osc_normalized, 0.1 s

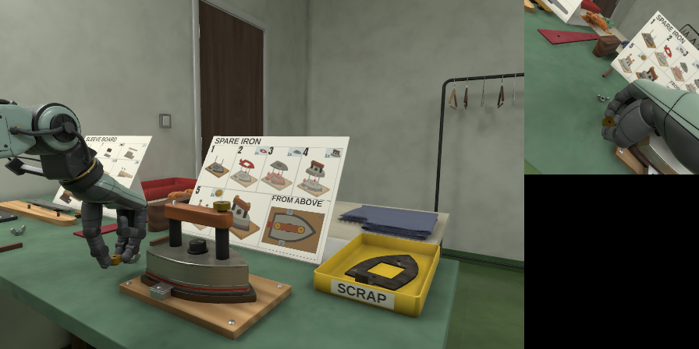R 581 58 886, 0 -1 -100, 100 3 0, 17, tips 20 37 148, 31 75 150, 8 71 150, -13 49 71. Base. Camera 165 -450 1108, 89 44 -12, 44 -90 0

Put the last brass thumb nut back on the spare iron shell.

[0.007, -0.020, 0.058, 0.000, -0.002, 0.109, 0.96, 0.000, 0.000, 0.000, 0.000, 0.000, 0.000, 0.000, 0.000, 0.000, 0.000, 0.006, -0.012, 0.000, 0.000, 0.000]
